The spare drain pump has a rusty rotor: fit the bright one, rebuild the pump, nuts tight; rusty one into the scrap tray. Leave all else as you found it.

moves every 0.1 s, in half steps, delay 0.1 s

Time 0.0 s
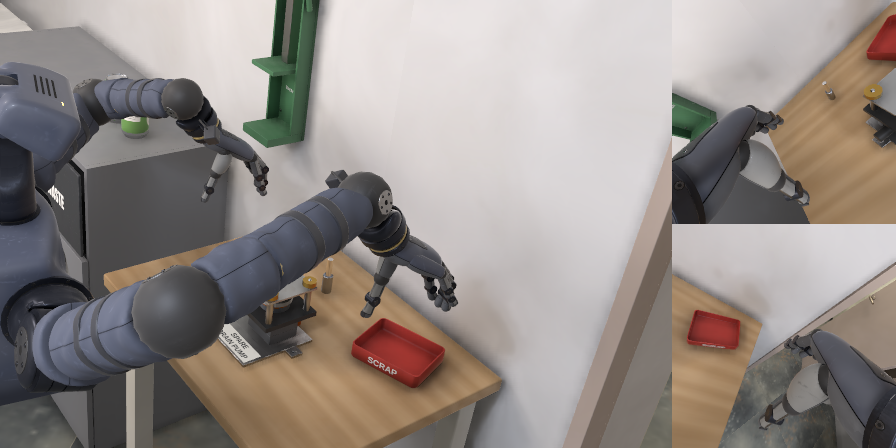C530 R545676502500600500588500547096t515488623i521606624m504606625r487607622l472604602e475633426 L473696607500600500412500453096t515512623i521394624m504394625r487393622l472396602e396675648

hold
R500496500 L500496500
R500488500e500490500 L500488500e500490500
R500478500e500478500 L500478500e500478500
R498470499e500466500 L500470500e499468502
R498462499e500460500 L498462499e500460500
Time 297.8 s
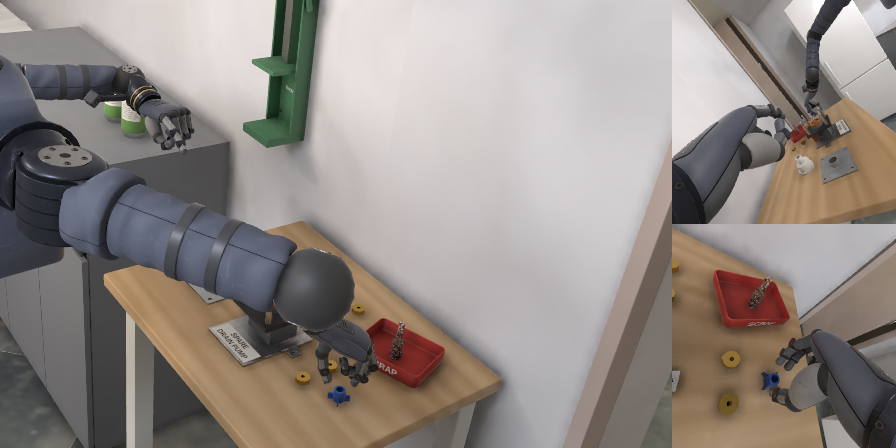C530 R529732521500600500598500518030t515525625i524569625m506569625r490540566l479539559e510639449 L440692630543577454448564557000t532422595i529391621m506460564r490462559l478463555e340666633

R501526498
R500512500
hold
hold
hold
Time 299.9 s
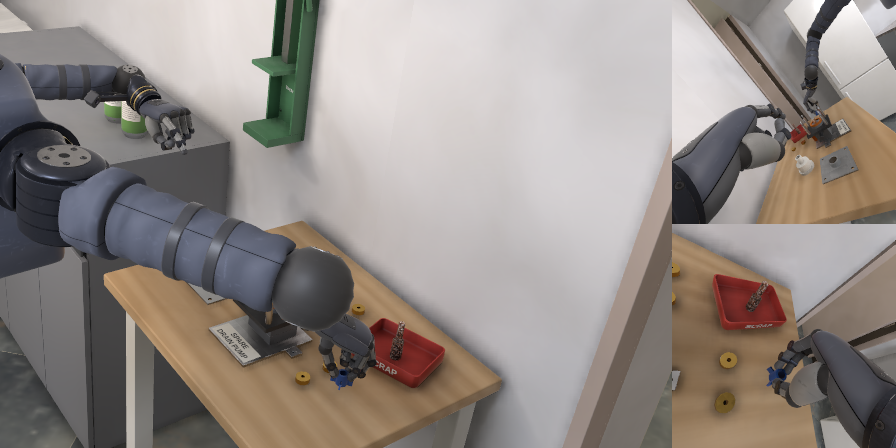C530 R529726521500600500598500518011t516535623i524561625m507562624r490541557l479541552e509636447 L441692630543577454448564557000t532422595i529391621m506460564r490462559l478463555e340665633

R500472500
R500446500m499493497r500501499l500501499
R500426500
R497416501
R492412509e493468485 Le502500501
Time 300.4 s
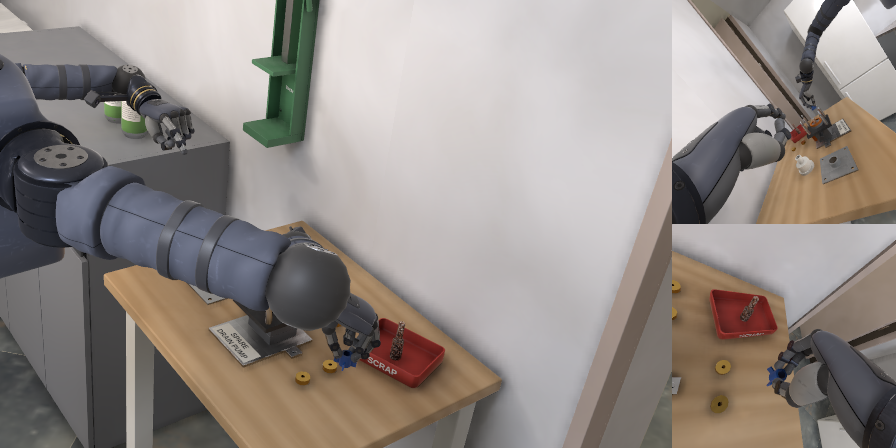C530 R529714521500600500598500518011t516535623i524561625m506562624r490542556l478542551e508633443 L440692630543577454448564557000t532422595i529391621m506460564r490462559l478463555e340665633

R482416522500498500500e500466500
R469426542500490500500
R457442558498482499500
R448464571499474497500
R440484580502468497500e521486565
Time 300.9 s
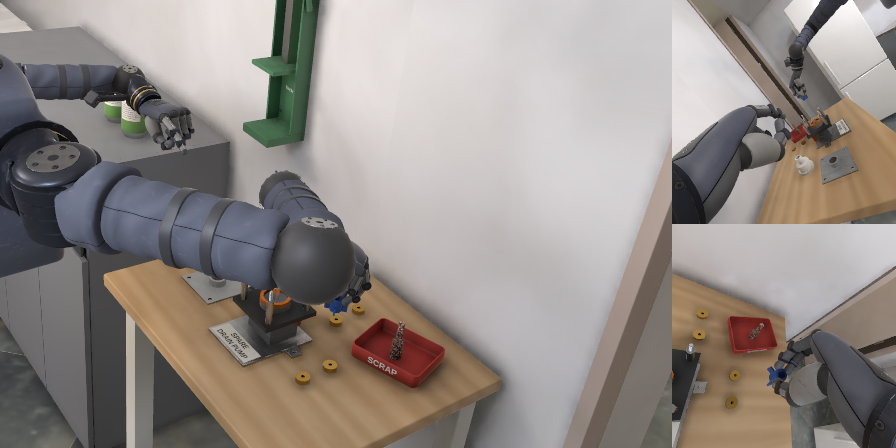C530 R520693533501600500595499530011t516535623i524561625m506562624r490543556l478542551e510625448 L440692630543577454448564557000t532422595i529391621m506460564r490462559l478463555e340665633

R436496582502468497500e520486577
R435498584499468497500
R435502584499466497500
R438510579502464497500
R452538562503478499500e506514572
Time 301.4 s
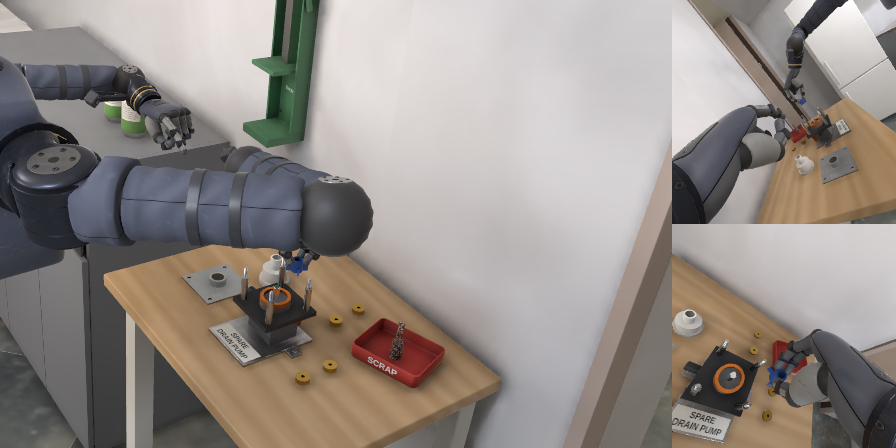C530 R502694556505600501581495559011t516535623i524561625m506562624r490543556l478542551e514624470 L440692630543577454448564557000t532422595i529391621m506460564r490462559l478463555e340666633

R469564542502492501500
R484568520
R494554505
R500528500
R499508497501500498500
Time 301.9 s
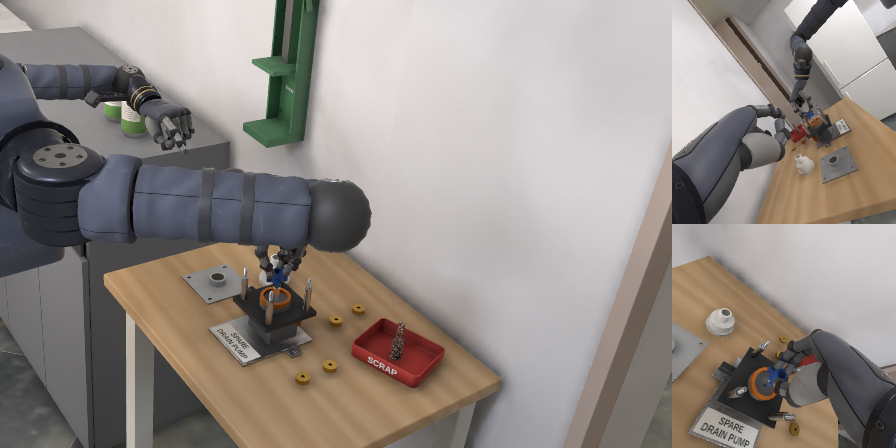C530 R498708562504600502579496562011t516535623i524561625m506562624r490543556l478542551e514631480 L441692630543577454448564557000t532422595i529391621m506460564r490462559l478463555e340665633

R499500497
hold
hold
hold
R499500497
hold
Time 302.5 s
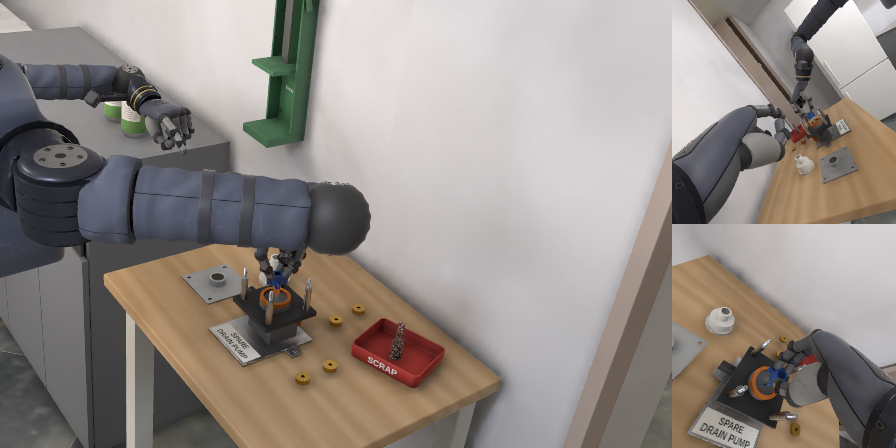C530 R498708561505600502579495562011t516535623i524561625m506562624r490543556l478542551e514631480 L441692630543577454448564557000t532422595i529391621m506460564r490462559l478463555e340665633

hold
R500504500
R500510500
R500510500
R500506500
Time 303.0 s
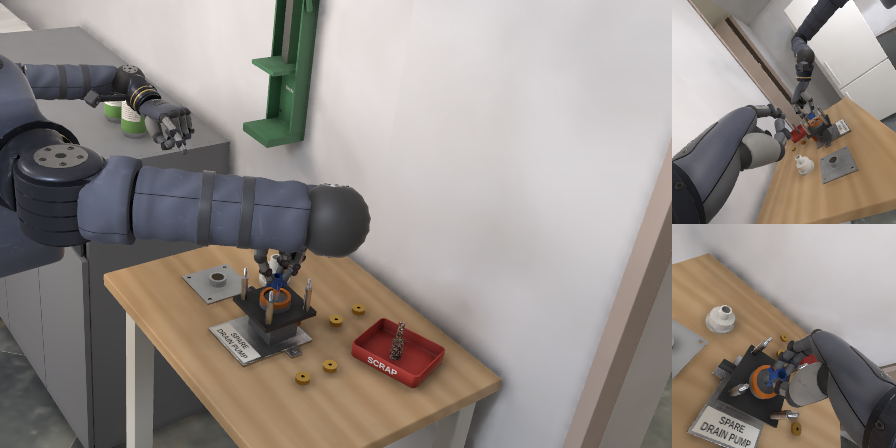C530 R497710561505600502579495562011t516535623i524561625m506562624r490543556l478542551e514633480 L440692630543577454448564557000t532422595i529391621m506460564r490462559l478463555e340665633

R500506500
R500508500
hold
hold
hold
R499510497t501518493i498489496m500490496 Le497508501
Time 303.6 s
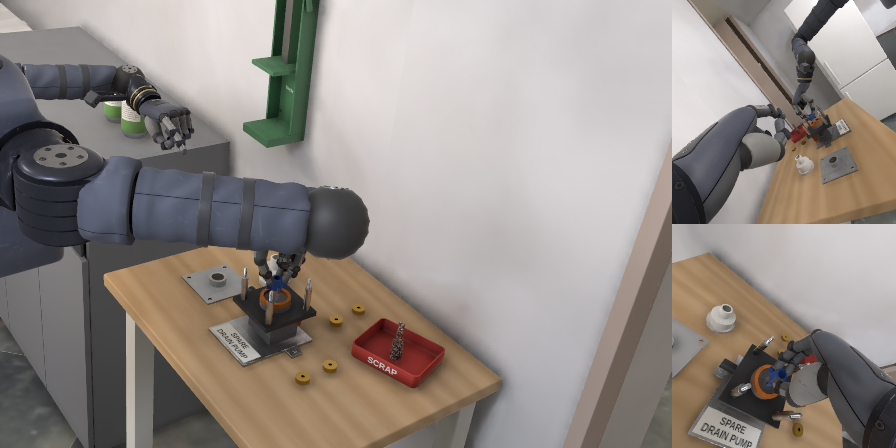C530 R497711561505600503579495562011t516535623i524561624m506561624r490543556l478542551e514633480 L440692630543577454448564557000t532422595i529391621m506460564r490462559l478463555e340665633

R499518497t501520492
R501520498i498489496
R500524500m500489495
R499528497
R499528497
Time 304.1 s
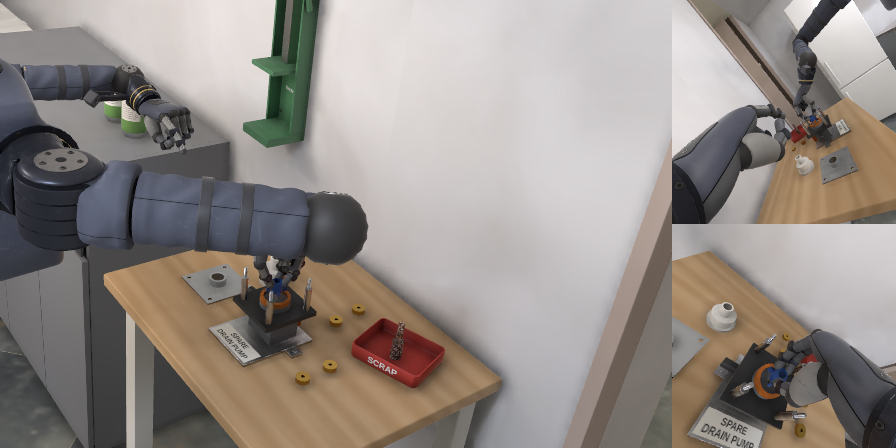C530 R497713561505600503579494562010t515536623i524560624m506561624r490543556l478542551e514636480 L440692630543577454448564557000t532422595i529391621m506460564r490462559l478463555e340666633

R499528497
R499528497
R499522497
hold
hold
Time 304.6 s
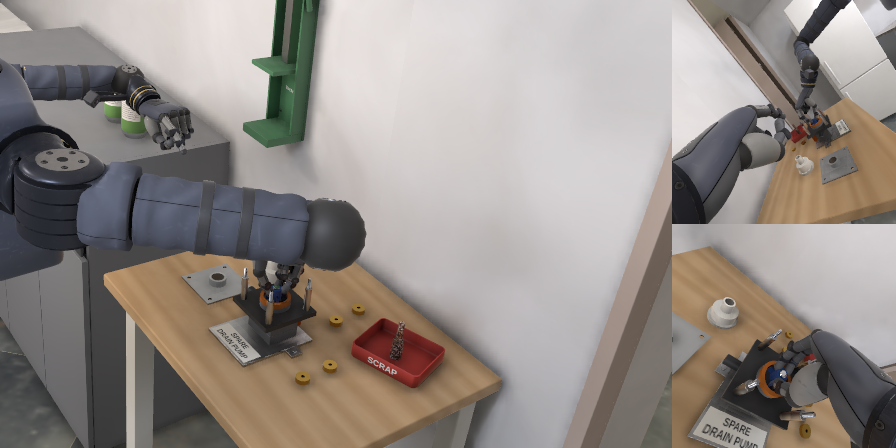C530 R498716561506600503579493562010t515536623i524560624m506561624r490543556l478542551e514638480 L440692630543577454448564557000t532422595i529391621m506460564r490462559l478463555e340666633

R499508497
R499498497
R500494500
R500490500t503520493
hold
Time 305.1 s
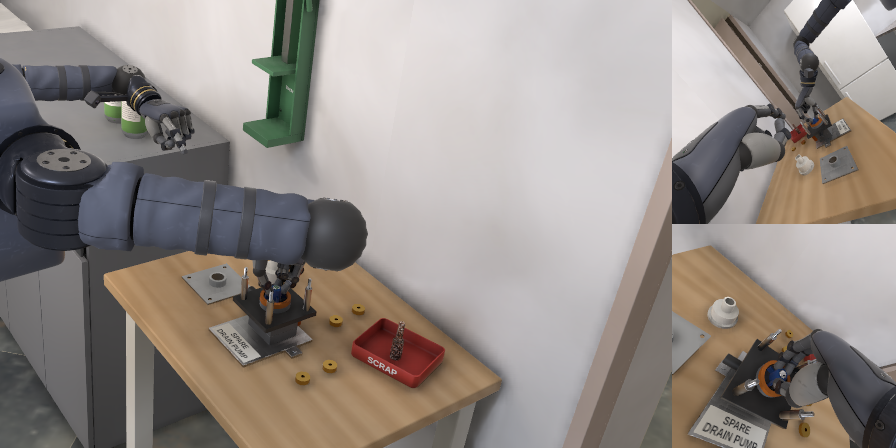C530 R498716561505600502579495562010t515536623i524560624m506562624r490543556l478542551e514637480 L441692630543577453447564557000t532422595i529391621m506460564r490462559l478463555e340666633

hold
hold
hold
R500504500
R498508499
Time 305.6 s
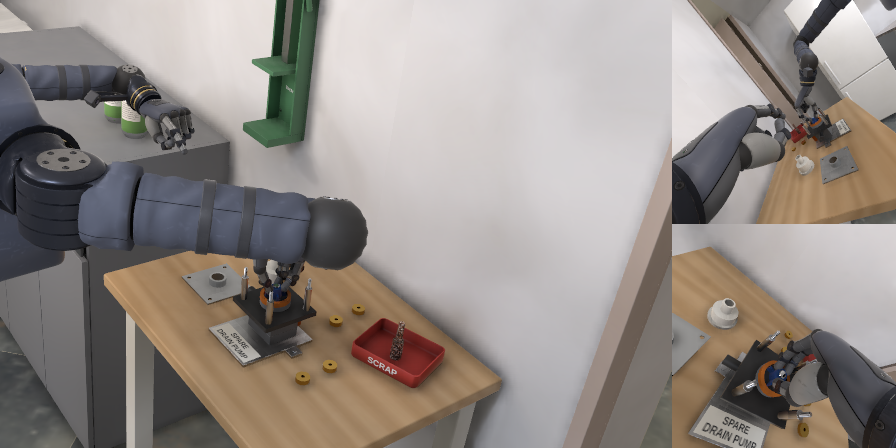C530 R498715561505600502579495562010t515536624i524560624m506561624r490543556l478542551e514637480 L441692630543577454448564557000t532422595i529391621m506460564r490462559l478463555e340666633

R498506499e501498503
Re501494503
hold
hold
hold
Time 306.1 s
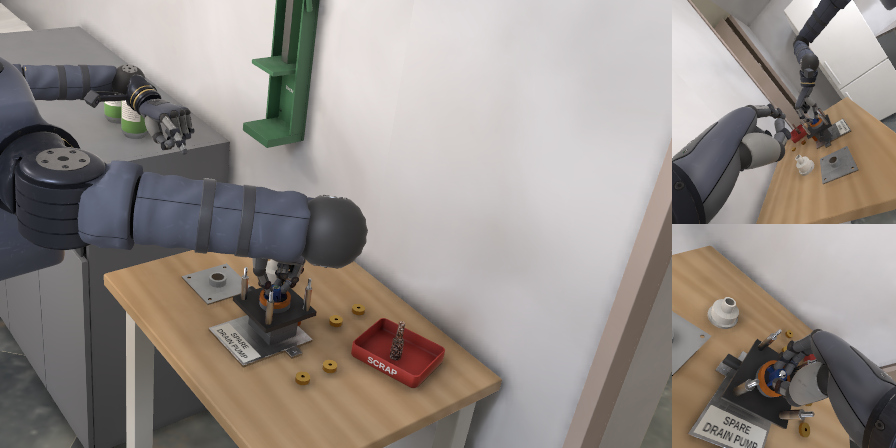C530 R497716561505600503579495562010t515536624i524560624m506561624r490543556l478542551e514637481 L440692630543577454448564557000t532422595i529391621m506460564r490462559l478463555e340666633

hold
R500504500t502512496i498493498m500493498
Rt500502500i500499500m500499500
Rt500499500i500501500m500501500
R501500498t500498500i500502500m500502500
R501486498t500497500i500503500m500503500
R500468500t500492500i500506500m500506500r500499501l500499501
R500460500t500492500i500507500m500507500r500497503l500500503
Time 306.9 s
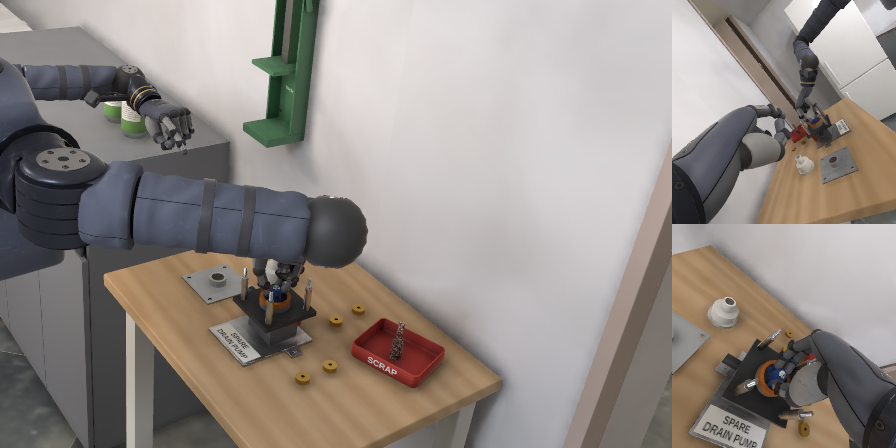C530 R497714561505600502579495562017t515532624i524563625m506565625r490543556l478542551e514635480 L441692630543577453448564557000t532422595i529391621m506460564r490462559l478463555e340666633

R500466500i500504500m500503500r500498506l500499503
R500480500m500501501l501498506
R500494500i500500501r500500503l501498503
Rr500500502l500500503
Rr500500502l500500502
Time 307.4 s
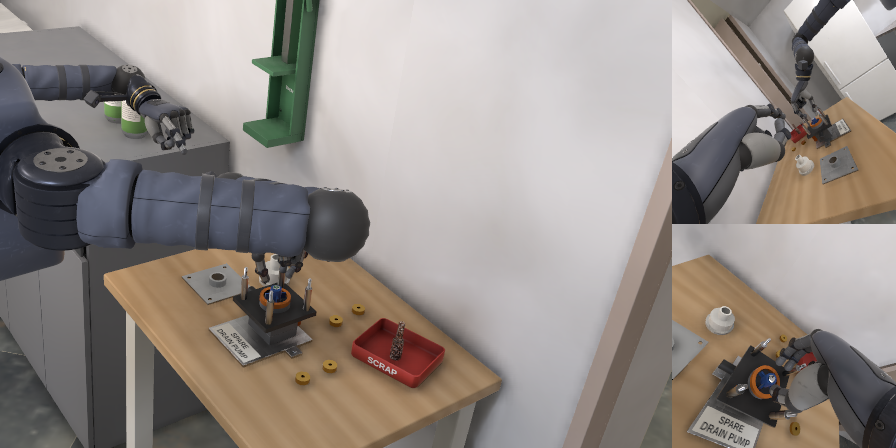C530 R497708561505600502579495562029t515525624i524569625m506570625r490540562l479540557e514633479 L440692630543577454448564557000t532422595i529391621m506460564r490462559l478463555e340666633

R499496502t500496501i500503500m500503500r500500502
R498474506r500500502e499480504 Le500502500
R499454516r500500502l501500501e498466513
R498454545499500502500t500499500
R498466577498500503500l500499501
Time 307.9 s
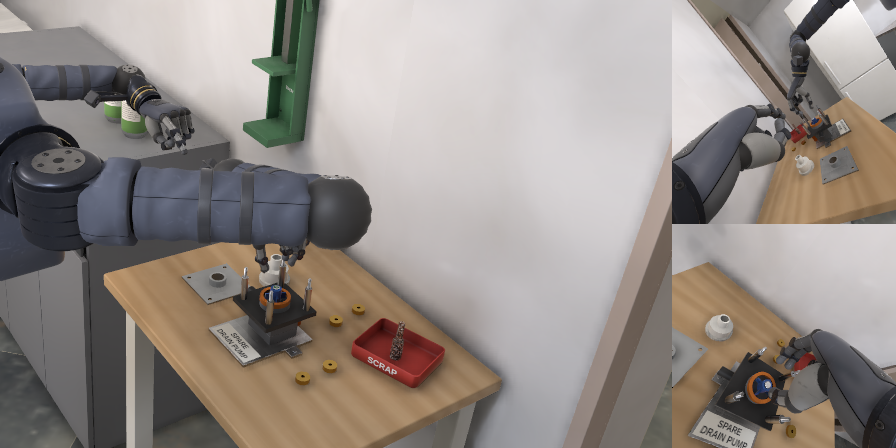C530 R497702564505600503579495562036t515522625i524572626m506572625r490540565l479540559e514629480 L441692630543577454448564557000t532422595i529391621m506460564r490462559l478463555e340666633

R497482595498500503500
R496496601
R496506601499500504500e477504586
R496514597499500504500
R497532585
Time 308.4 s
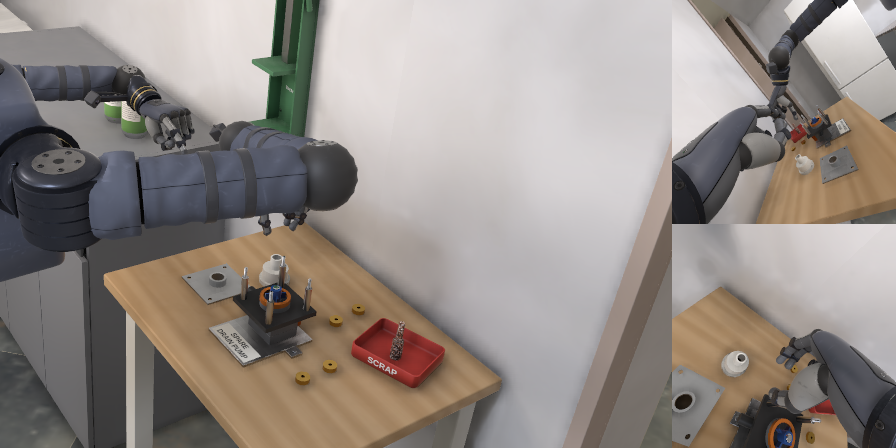C530 R496699590501600500579499562036t515522625i524572626m506573625r490540566l478539560e510628501 L440692630543577454447563557000t532422595i529391621m506460564r490462559l478463555e340667633

R496554573500500500500
R498576549
R501584527e479546534
R502574508
R502554501
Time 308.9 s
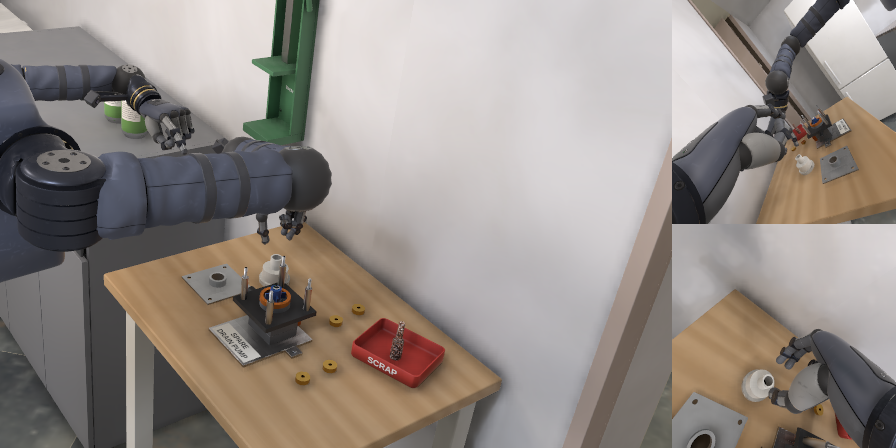C530 R495717605500600499579500562036t515522625i524572626m506573625r490540566l478539560e502638518 L440692630543577454448564557000t532422595i529391621m506460564r490462559l478463555e340667633

R499530497
hold
R500500500
hold
R500502500
R502516497
R503532495
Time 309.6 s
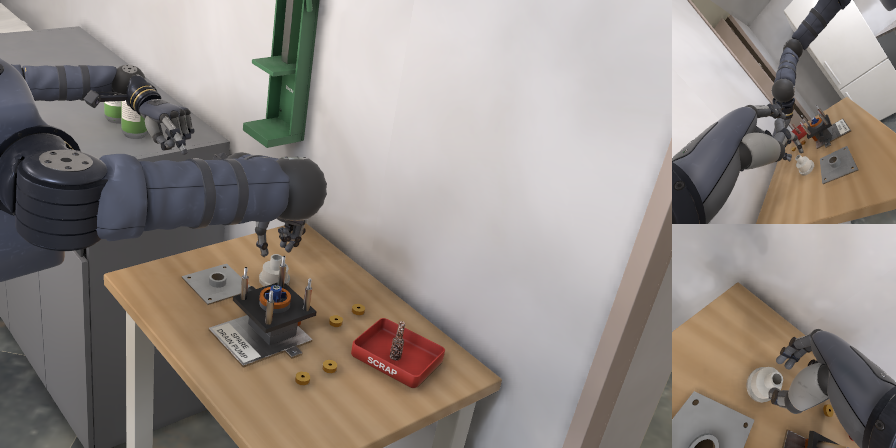C530 R495722605500600500579500562036t515522625i524572626m506573625r490540566l478539560e501643519 L440692630543577454448564557000t532422595i529391621m506460564r490462559l478463555e340667633

R502534497
R501524498
R501512498
hold
R500500500
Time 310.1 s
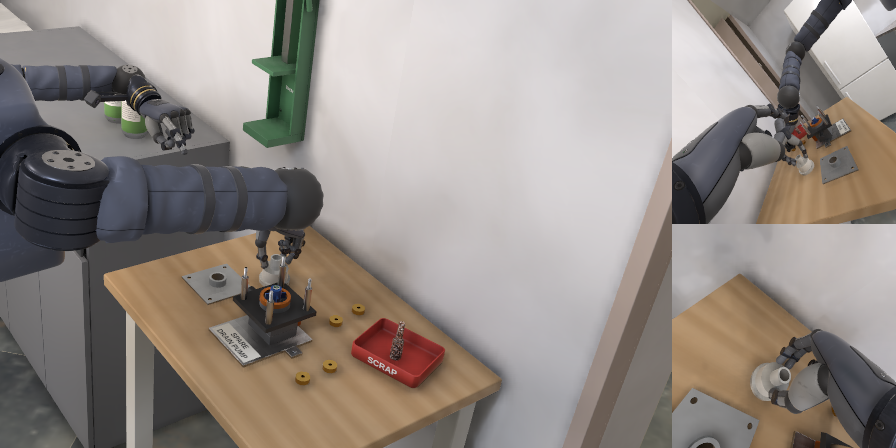C530 R496729604500600500579500562036t515522625i524572626m506573625r490540566l478539560e500648519 L440692630543577454448564557000t532422595i529391621m506460564r490462559l478463555e340667633

hold
Rt500505500i500495500m500496500
Rt500512500i500489500m500488500
Rt500506499i499497499m500497499
Rt500502500i499497500m500498500
Rt500501499i500498499m500498499
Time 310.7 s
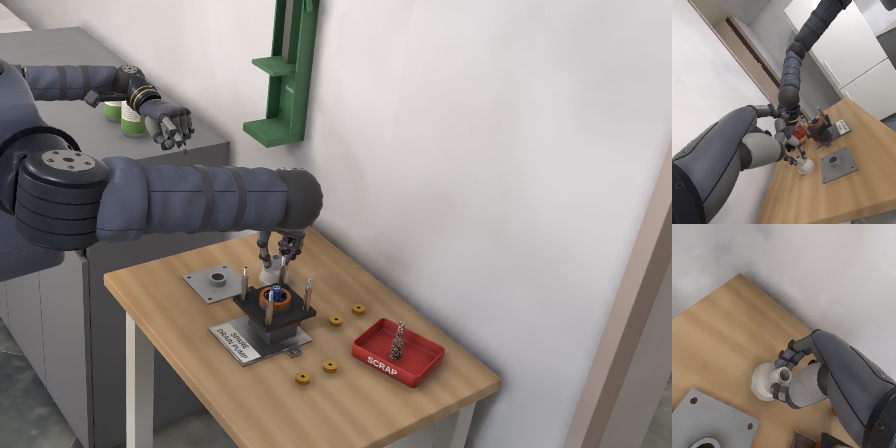C530 R496729604500600500579500562021t515529625i524564626m506565626r490540566l478539560e500648519 L440692630543577454448564557000t532422595i529391621m506460564r490462559l478463555e340667633

Rt501509498i500493499m500493499r500500499l501501499
Rt502517495i499490498m500490497r500500497l501500497
Rt502520494i498491498m500490497
R500496500m499491496r500500497l501500497
R500482500i499492497m499490496r500500497l501501497
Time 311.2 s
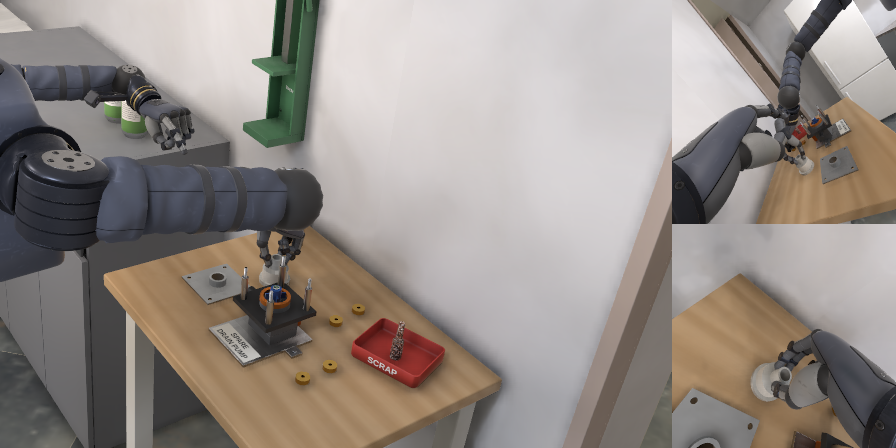C530 R496729604500600500579500562016t515532624i523561625m507564625r490540563l479539557e500647519 L440692630543577454448564557000t532422595i529391621m506460564r490462559l478463555e340667633

R501468498t501518494
R501460498r500500497l500500498e507472497
R500462500r500501497l500500498e504472501
R497476501
hold
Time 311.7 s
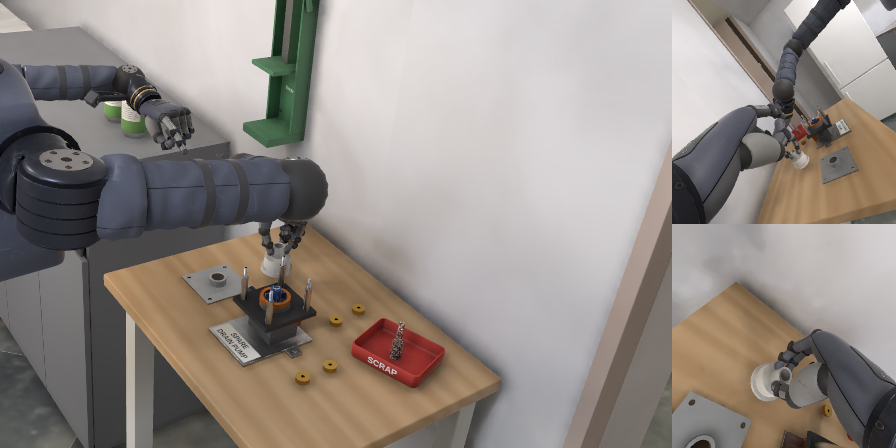C530 R496721604501600500579500562015t515532624i524561625m506563625r490540559l479540554e502642518 L440692630543577454448564557000t532422595i529391621m506460564r490462559l478463555e340666633

Rr499501498l500501498
hold
R501496498
R500474500r500502499l500501499
R500448500
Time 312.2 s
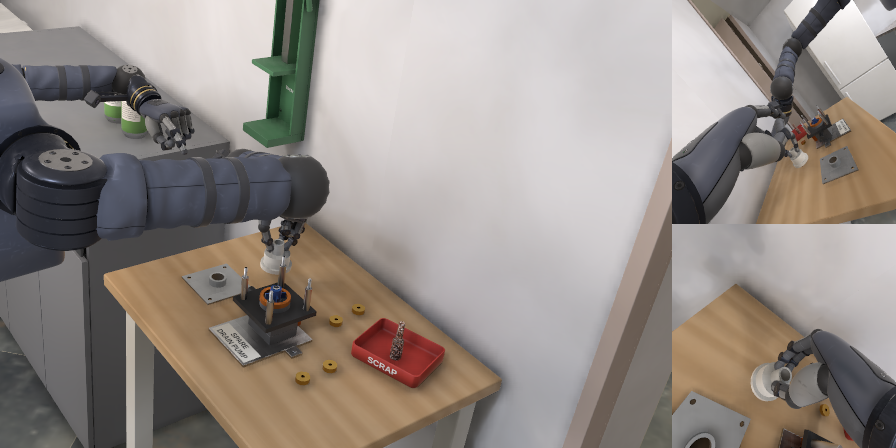C530 R496719604500600500579500562015t515532624i524561625m506563625r490541557l478541551e502642518 L441692630543577454448564557000t532422595i529391621m506460564r490462559l478463555e340667633

R500428500
R501418496e511448488
R501414488e511444481
R501416477e513452475
R501426457e519454455
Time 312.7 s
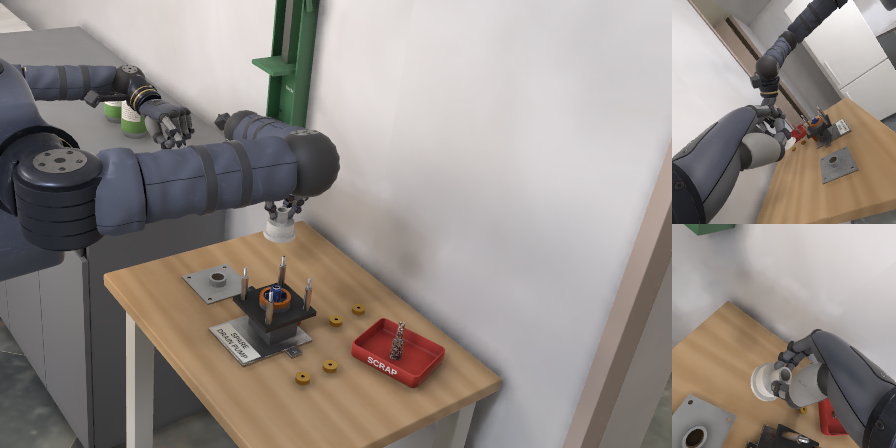C530 R496696602501600500579499562015t515532624i524561625m506563625r490543556l478542551e505628513 L440692630543577453448564557000t532422595i529391621m506460564r490462559l478463555e340666633

R501440435e523456438
R504460417
R504478406498500499500
R503492400
R503502400498500499500
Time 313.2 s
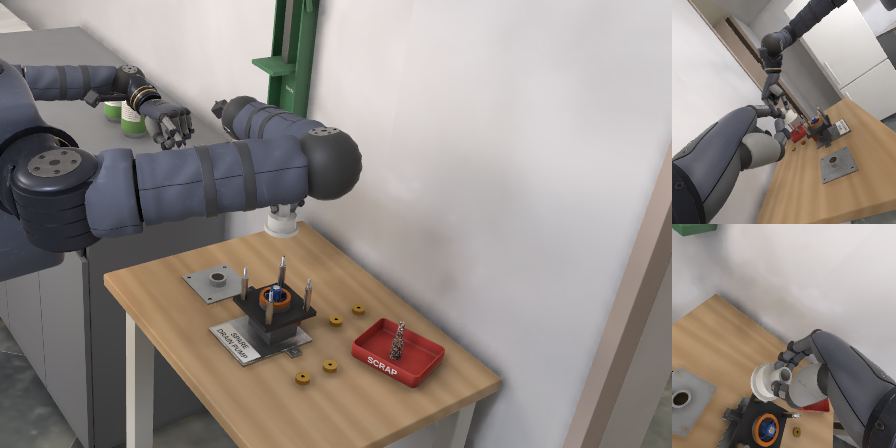C530 R497687582501600500579499562015t515532624i524561625m506563625r490543556l478542551e511621497 L440692630543577453448564557000t532422595i529391621m506460564r490462559l478463555e340667633

R504518406e513504414
R502538419e508514432
R501562450e505530465
R500580478t500518494e503540495
R500574493
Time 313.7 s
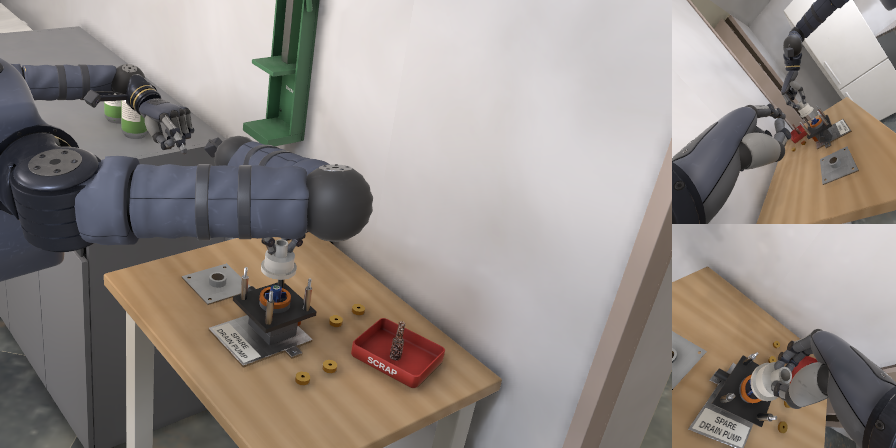C530 R498697562502600500579499562015t515532624i524561625m506563625r490543556l478542551e514625478 L440692630543577454448564557000t532422595i529391621m506460564r490462559l478463555e340666633

R500554500
R500528500
R498508499501500498500
hold
hold
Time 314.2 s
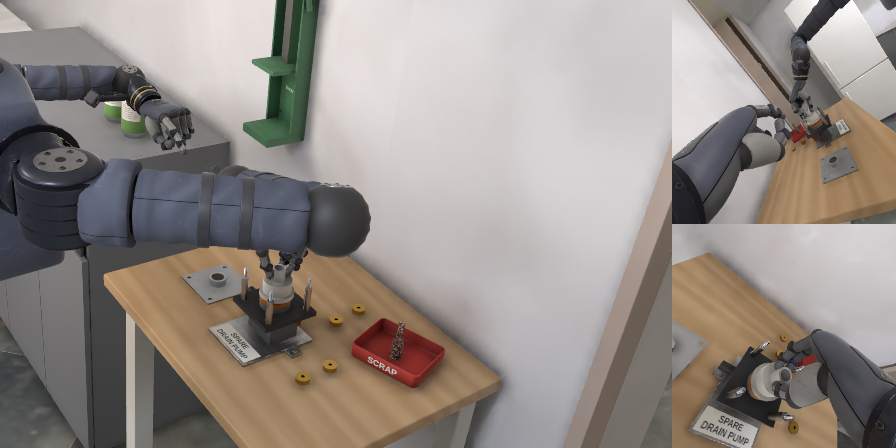C530 R498707562502600500579498562015t515532624i524560625m506563625r490543556l478542551e514632479 L440692630543577454448564557000t532422595i529391621m506460564r490462559l478463555e340666633

hold
hold
R498504499
R498508499
R500510500
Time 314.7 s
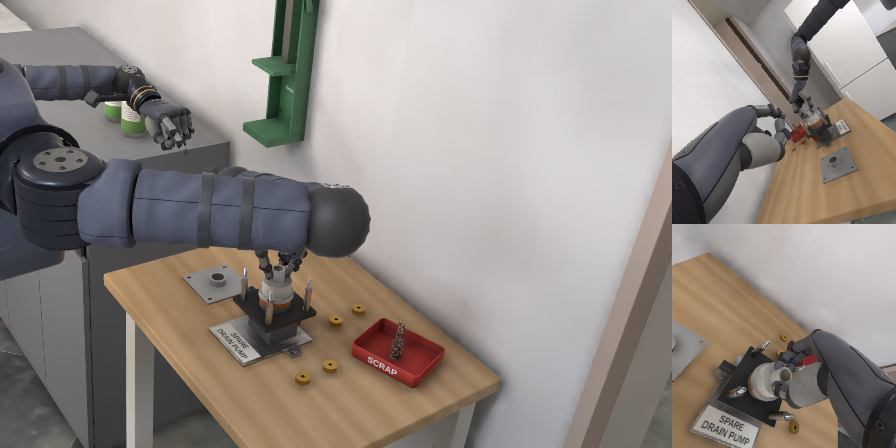C530 R497708562502600500579498562015t515532624i524560625m506563625r490543556l478542551e514632479 L440692630543577454448564557000t532422595i529391621m506460564r490462559l478463555e340666633

R502506501
R500504500
R500504500
hold
hold
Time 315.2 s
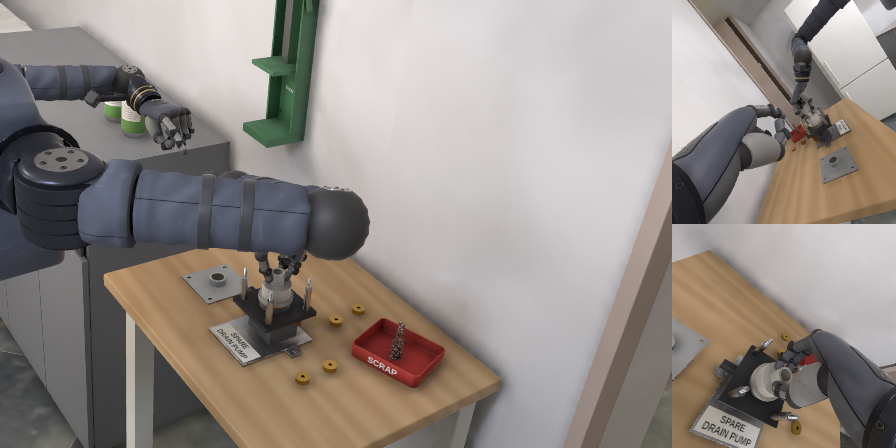C530 R498709562502600500579498562015t514532624i524560625m506563625r490543556l478542551e514633480 L440692630543577454448564557000t532422595i529391621m506460564r490462559l478463555e340666633

R499500502
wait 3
R501504498t501509497i499496499m500495498
Rt501500500i500499500m500499500
Rt500499500i500502500m500502500
R500498500t500498500i500503500m500503500
R500484500t500497500i500504500m500504500
R500468500t500492500i500509500m500508500r500499502l500499501
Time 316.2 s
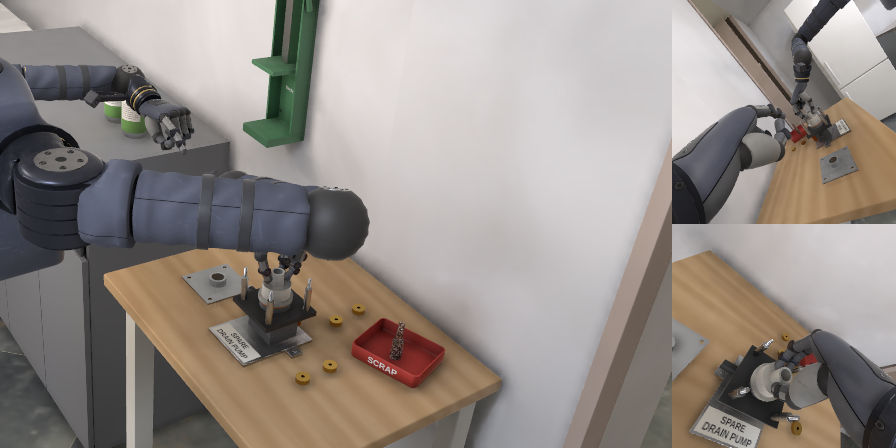C530 R498709562502600500579498562021t515529624i524563625m506566625r490543556l478542551e514633480 L440692630543577454448564557000t532422595i529391621m506460564r490462559l478463555e340666633

R498462499m500506500r500497503l501498505e499472497
R498466499r500498506l500499504
R500480500r500499504l501498504
Ri500501500l500499504
Rr500500502l501499504
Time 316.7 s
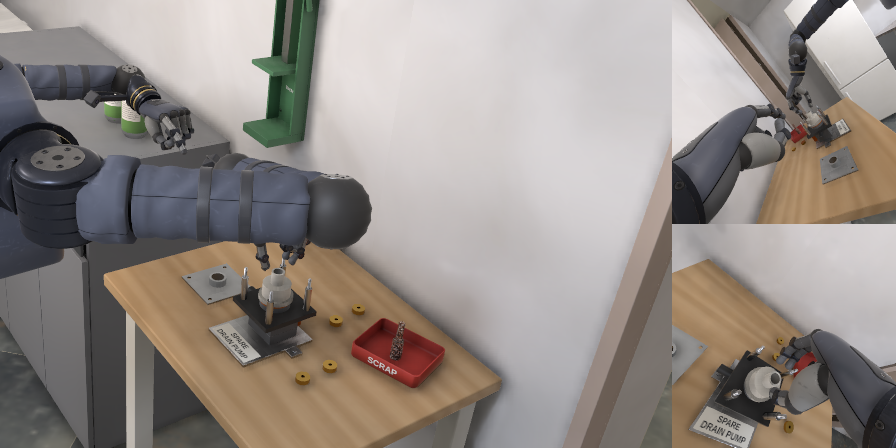C530 R497701562502600500579498561035t514522624i524571625m506573625r490540561l478540555e514628479 L440692630543577454448564557000t532422595i529391621m506460564r490462559l478463555e340666633

Rr500500502
R496498502t501497500i500504500m501503500r500500502
R481498521r500500502
R463496543r500500502
R447496563499500502500r500500502e489502582
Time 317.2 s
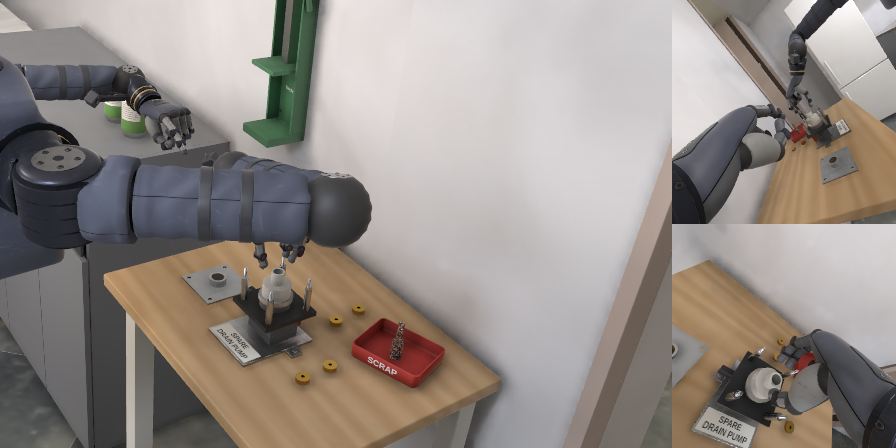C530 R495701565502600500579498562041t515519624i524575625m507575625r490540564l479539559e514629485 L441692630543577454448563557000t532422595i529391621m506460564r490462559l478463555e340666633

R435494577t500499500e480500600 Le500500500
R432492582e474504604
R431496579502500501500e466508598 Le501496498
R434518574e462518593
R441534568501500503500e458530583 Le497506501
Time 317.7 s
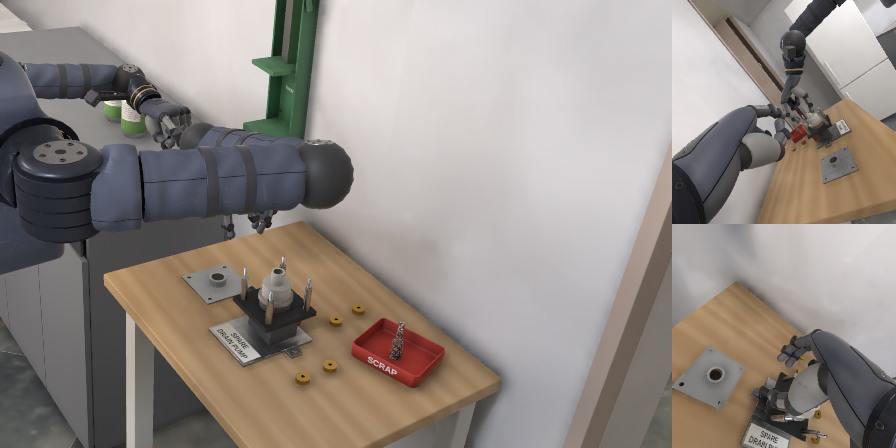C530 R477701585501600500579499562042t515518624i524576625m507576625r490540566l479539559e506631512 L440692630543577453448564557000t532422595i529391621m506460564r490462559l478463555e340666633

R455558554e465540561
R469582534e470552543
R484592516e475560526
R497590505e483556510
R499578497e488546504
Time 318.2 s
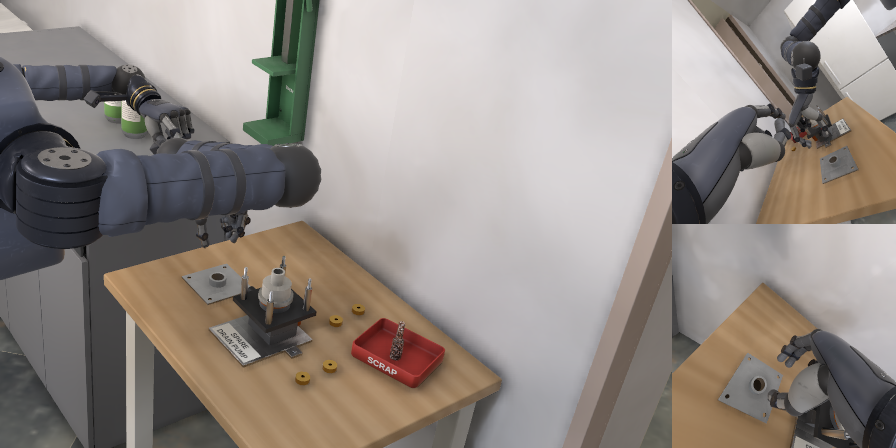C530 R468720596500600499579501561042t515518624i524576625m507576625r490540566l479539559e497645524 L440692630543577454448564557000t532422595i529391621m506460564r490462559l478463555e340666633

R499558497e492534502
R500528500
R500508500
hold
hold
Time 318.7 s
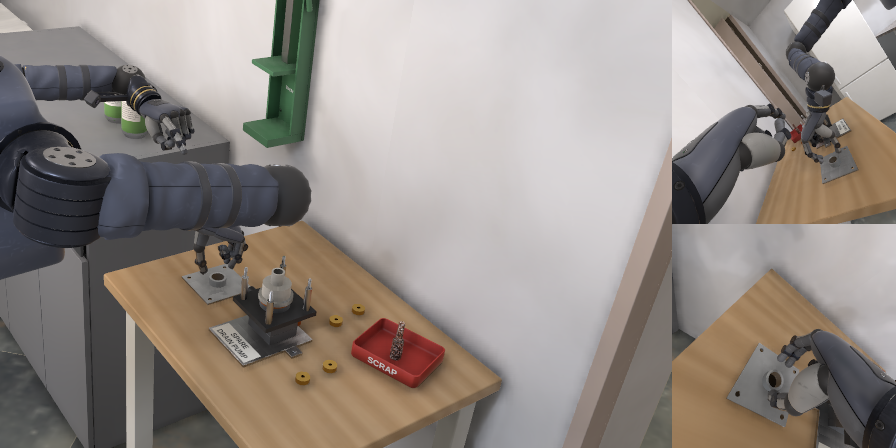C530 R468730596500600500579500562042t515518624i524576625m507576625r490540566l479539559e496650524 L440692630543577453448564557000t532422595i529391621m506460564r490462559l478463555e340666633

R502518497
R505534496
R505534496
R501524498
R500512500
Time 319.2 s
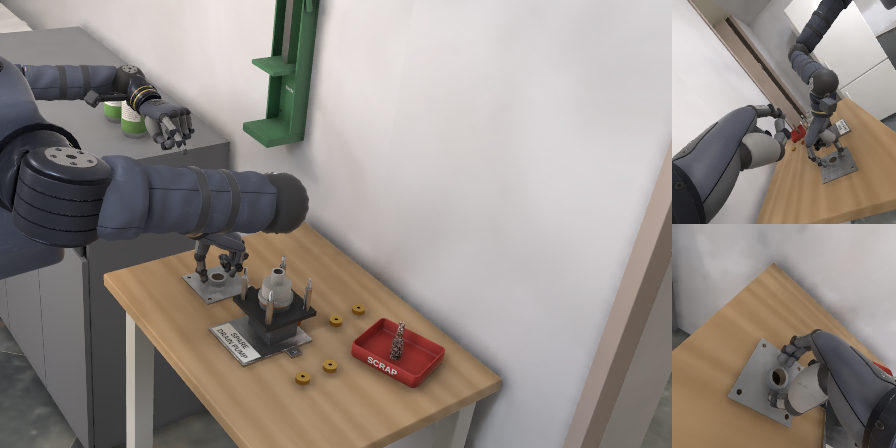C530 R468736596500600500579500561042t515518624i524576625m507576625r490540566l479539559e495654523 L440692630543577454448564557000t532422595i529391621m506460564r490462559l478463555e340666633

hold
hold
Rt500504500i500497500m500496500
Rt500512500i500489500m500488500
hold
Rt500503499i499499500m499498499
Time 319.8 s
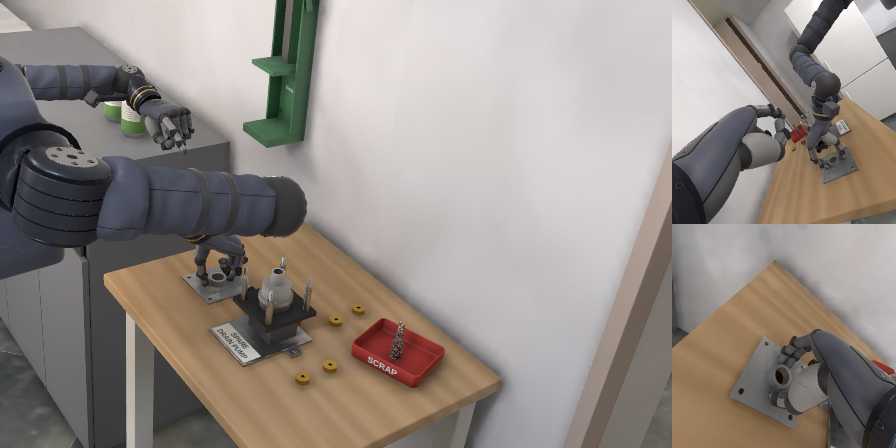C530 R468737596500600500579500562030t515524624i524569625m507569625r490540566l479539559e495654523 L440692630543577454448564557000t532422595i529391621m506460564r490462559l478463555e340666633

Rt501512496i499498499m499496497r500500498l500501499
Rt502521493i498493498m499491496r500500497l501500497
R500496500t502523493i499490497m500489496
R500482500t501523493i499489497m500488496r500500497l501500497
R500464500m500487496r500500497e507476500
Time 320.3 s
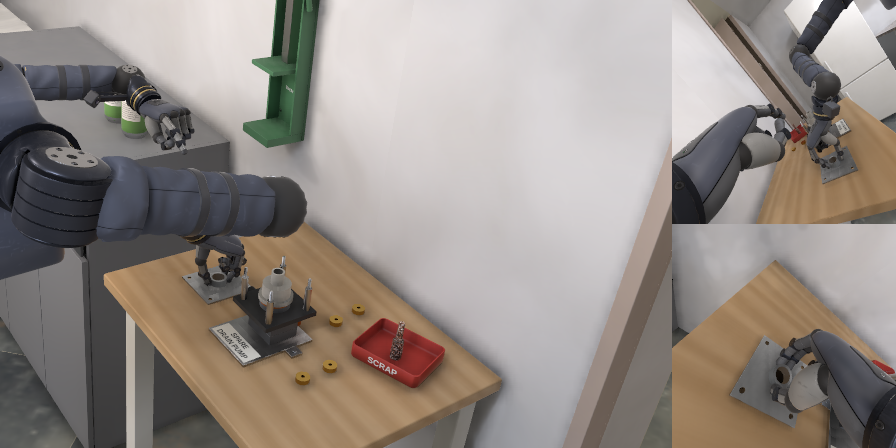C530 R468737596500600500579500562027t516527623i523568625m506569625r490540563l479539557e495654523 L440692630543577454448564557000t532422595i529391621m506460564r490462559l478463555e340666633

R500456500l500500498e510468500
R500456500r500500497l500500498
R500472500
Rm499487495r500501497l500501498
hold
